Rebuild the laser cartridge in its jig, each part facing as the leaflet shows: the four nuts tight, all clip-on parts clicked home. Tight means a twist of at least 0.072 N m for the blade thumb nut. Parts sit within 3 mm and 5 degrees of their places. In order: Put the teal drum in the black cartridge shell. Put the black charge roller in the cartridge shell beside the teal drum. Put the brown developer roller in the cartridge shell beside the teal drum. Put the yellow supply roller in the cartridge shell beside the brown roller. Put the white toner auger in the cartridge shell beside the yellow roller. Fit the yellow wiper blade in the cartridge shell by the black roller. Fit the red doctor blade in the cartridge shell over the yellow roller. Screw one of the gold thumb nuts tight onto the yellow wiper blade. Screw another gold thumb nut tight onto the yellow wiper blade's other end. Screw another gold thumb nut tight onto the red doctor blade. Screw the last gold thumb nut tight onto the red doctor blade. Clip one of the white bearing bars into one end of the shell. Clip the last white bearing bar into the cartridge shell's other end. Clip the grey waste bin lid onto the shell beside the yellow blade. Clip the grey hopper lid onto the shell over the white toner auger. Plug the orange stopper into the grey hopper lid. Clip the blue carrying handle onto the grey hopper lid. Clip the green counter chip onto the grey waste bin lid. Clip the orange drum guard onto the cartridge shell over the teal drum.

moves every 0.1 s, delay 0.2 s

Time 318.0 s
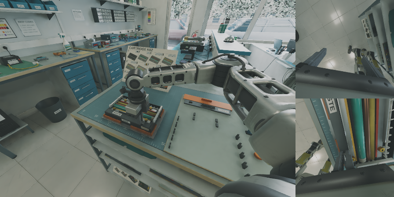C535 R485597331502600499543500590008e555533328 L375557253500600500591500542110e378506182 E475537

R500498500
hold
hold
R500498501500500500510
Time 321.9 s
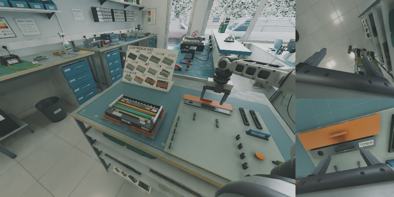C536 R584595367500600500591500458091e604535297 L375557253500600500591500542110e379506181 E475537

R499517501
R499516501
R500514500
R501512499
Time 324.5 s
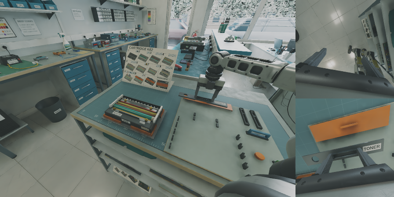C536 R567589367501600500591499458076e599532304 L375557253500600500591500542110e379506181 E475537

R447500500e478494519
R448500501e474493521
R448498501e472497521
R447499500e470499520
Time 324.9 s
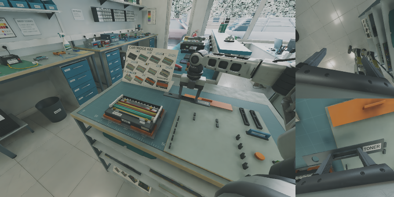C536 R544589367500600500591500458076e588530313 L375557253500600500591500542110e379506181 E475537

R448500501e466498520
R448500501e463498519
R448499501
R447499500
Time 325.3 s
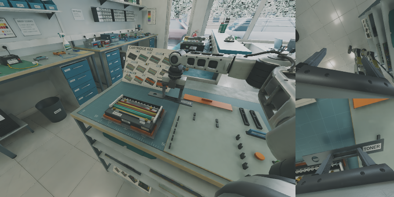C536 R521589368500600499591500458076e574530322 L375557253500600500591500542110e379506181 E475537

R448500500
R451499500
R456499501
R466499501e467498504
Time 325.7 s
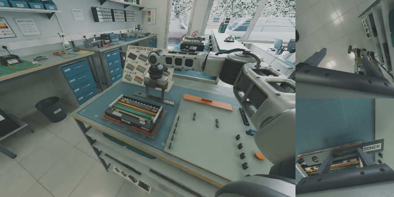C536 R499589368500600499591500458076e555530327 L375557253500600500591500542110e379506181 E475537

R477500500e479496501
R488499500e490498500
hold
hold
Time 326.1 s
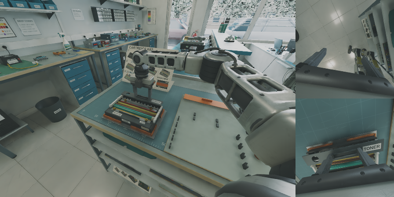C536 R485589368500600500591500458076e545530328 L375557253500600500591500542110e379506181 E475537

hold
hold
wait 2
R500505500
R500510500
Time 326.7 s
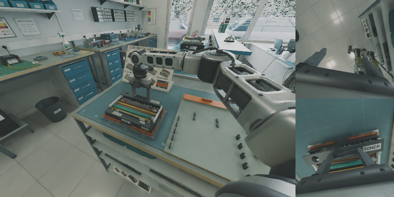C536 R485588368500600500591500458076e545529328 L375557253500600500591500542110e379506181 E475537

R500511500
R500510500
R500509500
R500508500
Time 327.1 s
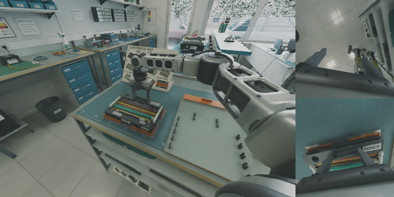C536 R485593368500600500591500458076e545532328 L375557253500600500591500542110e379506181 E475537

R500508500
R500508500
R500505500
R500502500
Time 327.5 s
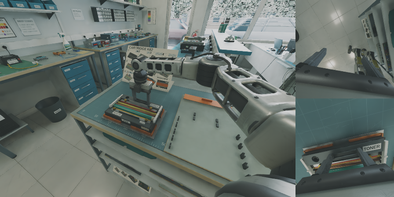C536 R485596368500600500591500458076e545533328 L375557253500600500591500542110e379506181 E475537

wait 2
R500506500
R500509500
R500513500
R500516500
R500516501
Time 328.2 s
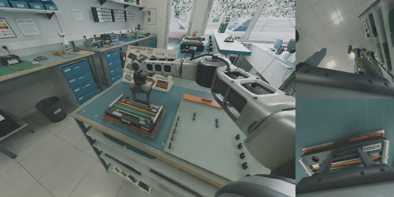C535 R485597368500600500591500458076e544534329 L375557253500600500591500542110e378506182 E475537

hold
hold
R500511500
R500506500
R500502500
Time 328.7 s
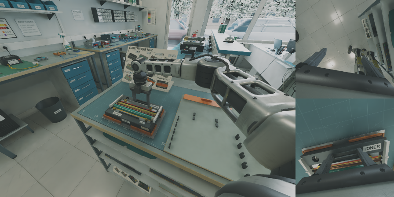C535 R485597369500600500591500458076e544534329 L375557253500600500591500542110e378506182 E475537

R500499500
R500498501
hold
hold
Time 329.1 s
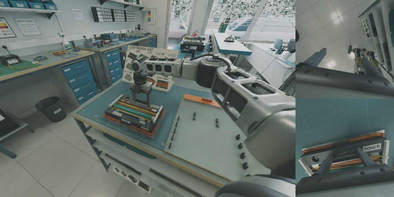C536 R485596368500600500591500458076e545534328 L375557253500600500591500542110e379506181 E475537

R500498500500500500510
R500498500500500500509
hold
hold
R502495499
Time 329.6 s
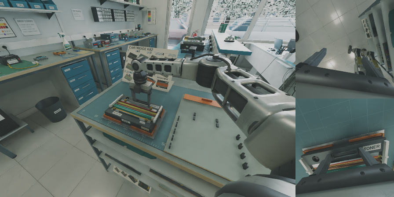C536 R485596368500600500591500458085e545534328 L375557253500600500591500542110e379506181 E475537

R506485497
R513481492500497500497
R521486486499492500500e527489497
R530492481498487501497
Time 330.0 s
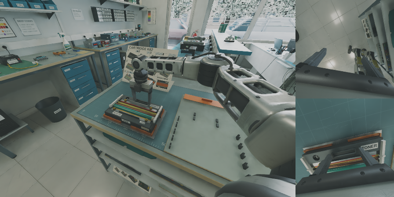C536 R487592367500600500591500458082e549531328 L375557253500600500591500542110e379506181 E475537

R537496476497484501500
R542498473496482500496
R545500471496481500500
R546500470496482500496
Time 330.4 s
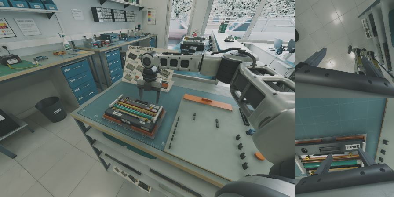C536 R501588358499600497597500477075e567530324 L375557253500600500591500542110e379506181 E475537

R547500470496482500500
R547500470496481500497
R547500470496481499500
R547500470496482499496
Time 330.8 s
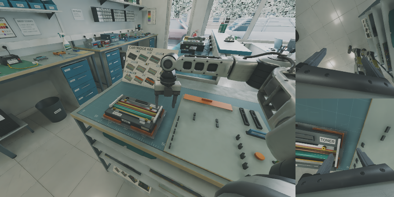C536 R521588345500600492600500505068e587531314 L375557253500600500591500542110e379506181 E475537

R547501471496482499500
R548501471497482498496
R548500471497482498500
R547499470496481498497
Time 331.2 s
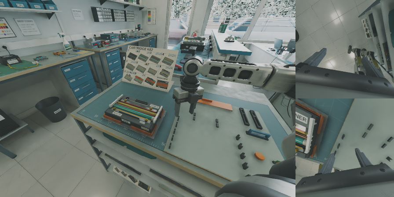C536 R541588332504599488595500532060e603533299 L375557253500600500591500542110e379506181 E475537

R547499471497481498500
R548500471497482498496e521508450
R548500471497482498500e516511449
R547500471497482498496e514506446
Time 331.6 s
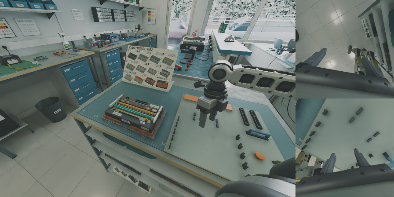C536 R564588318511598486580500560053e614535279 L375557253500600500591500542110e379506181 E475537

R547500472497482497500e510493446
R547501472497482497497e505482446 Le500500500
R544501474498482497500e500478447
R539504477499483497500e496487454
